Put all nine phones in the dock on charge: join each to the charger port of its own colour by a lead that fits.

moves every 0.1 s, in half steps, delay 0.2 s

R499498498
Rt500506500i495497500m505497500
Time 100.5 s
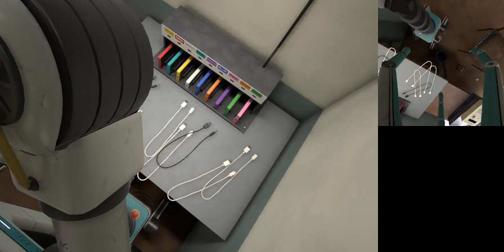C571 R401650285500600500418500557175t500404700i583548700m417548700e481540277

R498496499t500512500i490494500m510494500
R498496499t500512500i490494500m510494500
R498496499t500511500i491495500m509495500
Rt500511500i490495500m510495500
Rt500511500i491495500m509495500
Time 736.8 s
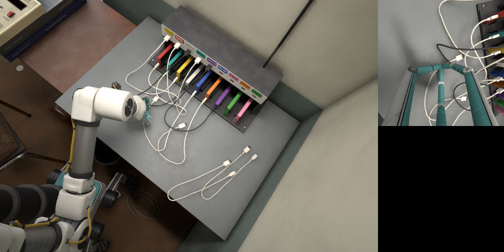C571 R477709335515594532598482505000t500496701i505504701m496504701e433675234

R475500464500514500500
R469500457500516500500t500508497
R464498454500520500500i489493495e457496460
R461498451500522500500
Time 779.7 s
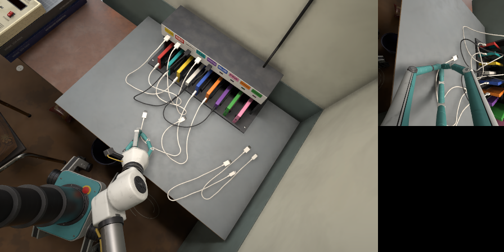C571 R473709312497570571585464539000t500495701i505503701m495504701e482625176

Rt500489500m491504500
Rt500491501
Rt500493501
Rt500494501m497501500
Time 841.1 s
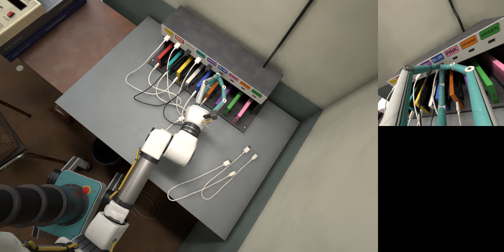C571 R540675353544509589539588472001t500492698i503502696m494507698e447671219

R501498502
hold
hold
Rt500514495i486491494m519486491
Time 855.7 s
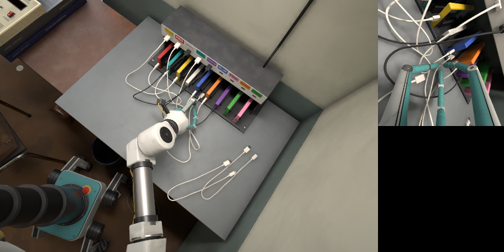C571 R521707339540567562591463481013t500488699i512507699m489507699e486645205

Rt500498501
hold
Rt500498500
Rt500502499i498499499m502499499
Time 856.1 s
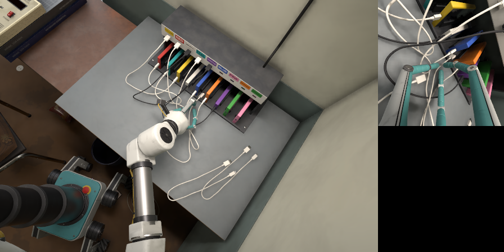C571 R521708339540567562591463480013t500488700i512507699m489507699e485646205

Rt500507498i493496498m507496498
Rt500501500i499499500m501499500
Rt500503499i495497498m505497498
Rt500504499i495497498m506497498
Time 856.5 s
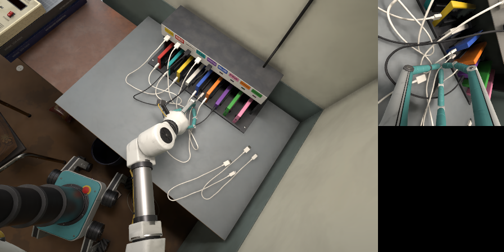C571 R521708339540567562591463481004t500492698i508504698m492504698e485646205

hold
hold
Ri497498499
Rt500503499
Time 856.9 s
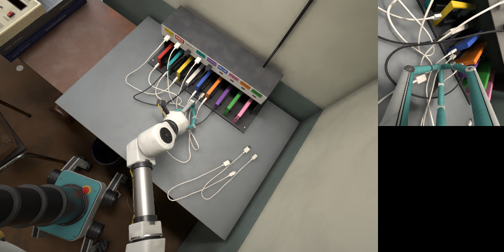C571 R521708339540567562591463481000t500493698i505503697m494504698e485646205

Rm505497498
hold
hold
hold
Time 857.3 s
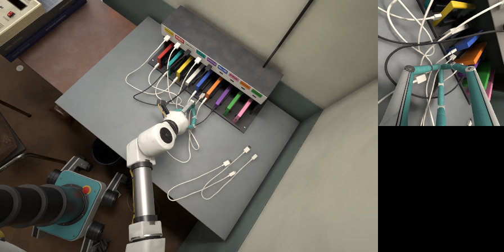C571 R521708339540567562591463481000t500493698i505503697m494504698e485646205

hold
hold
hold
hold
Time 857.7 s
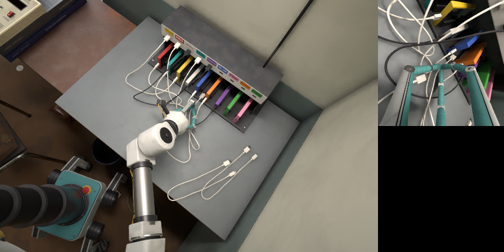C571 R521708339540567562591463481000t500493698i505503697m494504698e485646205

hold
hold
R498496499
R497488497
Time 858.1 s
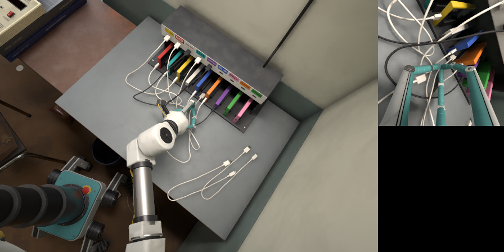C571 R521708339540567562591463481000t500493698i505503697m494504698e485646205

R494478493
R493470490501502498500e511484488
R492464488e513480486
R491460484501500498500e515474481
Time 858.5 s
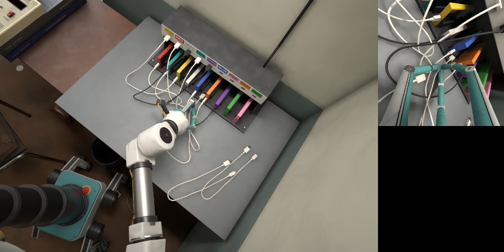C571 R520706339540567562591463481000t500493698i505503697m494504698e486645204

R491456482e519470478
R489454478500498500500e519466473
R489452476500496500500
R486454473
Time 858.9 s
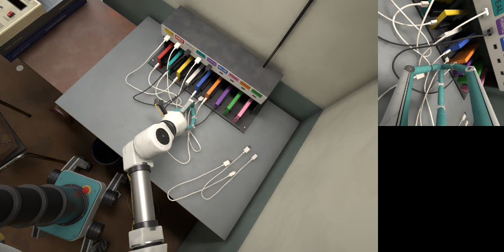C571 R519700336541566562591463480000t500493698i505503697m494504698e488642202

R484454473498494501500
R481456472498492501500
R482458474498490501500
R482462474498490501500
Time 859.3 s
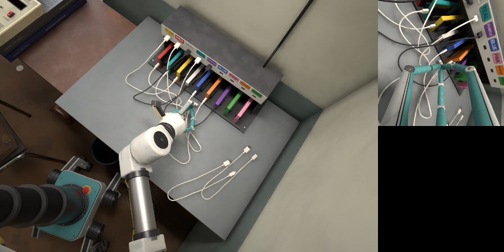C571 R517692332539567563591463483000t500493698i505503697m494504698e491635196

R483466476498492501500
R483468478498492501500e515454475
R486472481e512460478
R490480486e509470483
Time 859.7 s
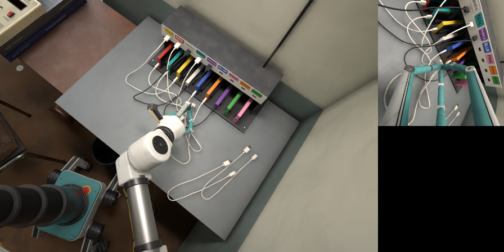C571 R514687328535568564592463488000t500493698i505503697m494504698e494628192

R492488494500498500500
R495494497
hold
hold
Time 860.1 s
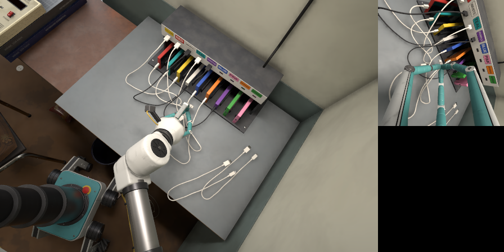C571 R513685326534568565592463490000t500493698i505503697m494504698e495624190

hold
hold
R488498493501500498500
R477498486503500497500
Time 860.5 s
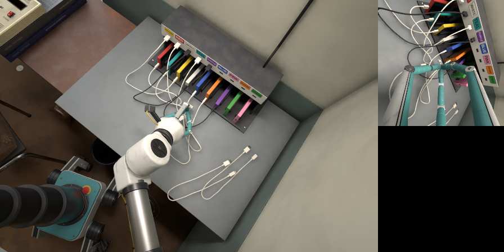C571 R513685326534568565592463490000t500493698i505503697m494504698e495624190

R465498479505502496500
R457498473507502496500
R452500472507504496500
R448500472507502496500
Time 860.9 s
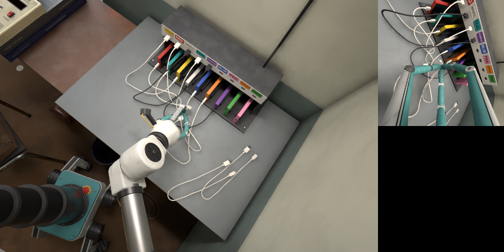C571 R509685324536566566592462488000t500493698i505503697m494504698e490627186

R442500473507502496500e441526463
R439502476507500496500e443522463
R434504480506494498500
R433504484504486499500
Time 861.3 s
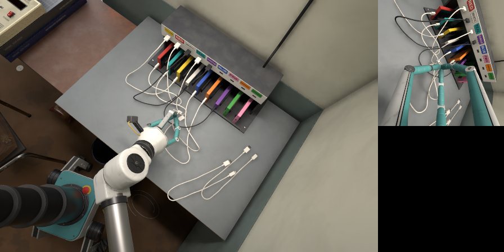C571 R501685320538563568591460486000t500493698i505503697m494504698e480633181

R432508489502482499500
R431512493500480500500
R432516497500478500500e498486486
R433522499500476500500e503486491
